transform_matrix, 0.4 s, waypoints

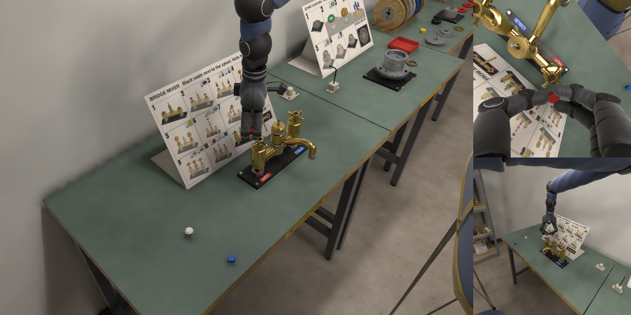R 661 -231 174, 1 1 -100, -41 91 1, 6, tips 0 -17 159, 15 10 159, -15 13 161. Camera 313 507 844, 34 -64 -69, -88 -47 0
matrix: -0.912 -0.410 0.009 0.661 -0.410 0.912 0.011 -0.231 -0.012 0.006 -1.000 0.174; gripper: 0.006; thumb: 0.000 -0.017 0.159; index: 0.015 0.010 0.159; middle: -0.015 0.013 0.161

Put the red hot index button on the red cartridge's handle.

matrix: -0.916 -0.402 0.001 0.639 -0.402 0.916 0.008 -0.243 -0.004 0.007 -1.000 0.159; gripper: 0.000; thumb: 0.000 -0.013 0.157; index: 0.015 0.008 0.158; middle: -0.015 0.006 0.157
